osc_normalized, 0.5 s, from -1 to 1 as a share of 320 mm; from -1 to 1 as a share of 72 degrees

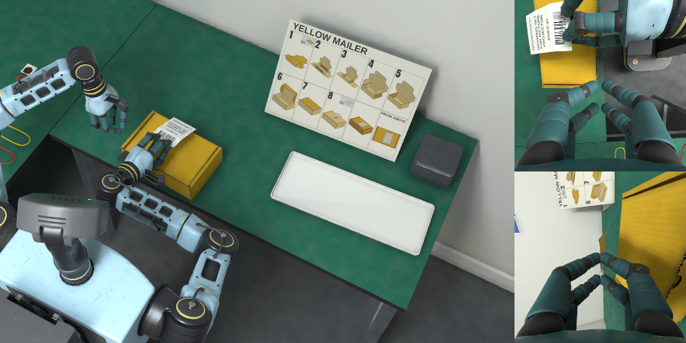R 526 108 158, 96 -8 -25, -25 2 -97, 0, tips 18 -5 130, 19 5 131, -19 6 130, -19 -5 130. L 487 227 202, -2 -26 -96, -100 8 0, 3, tips 19 9 131, 19 -9 131, -19 -9 131, -19 9 131. Base. Camera -283 -517 1692, 47 20 -86, 45 -89 4

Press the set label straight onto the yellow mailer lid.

[-0.015, 0.014, -0.046, 0.000, 0.000, 0.000, 0.99, 0.000, 0.000, 0.000, 0.000, 0.000, 0.000, 0.000, 0.000, 0.000, 0.000, 0.000, 0.000, 0.208, -0.034, -0.062, -0.002, 0.000, -0.007, 0.94, 0.000, 0.000, 0.000, 0.000, 0.000, 0.000, 0.000, 0.000, 0.000, 0.000, 0.000, 0.000, 0.000, 0.000, 0.000]
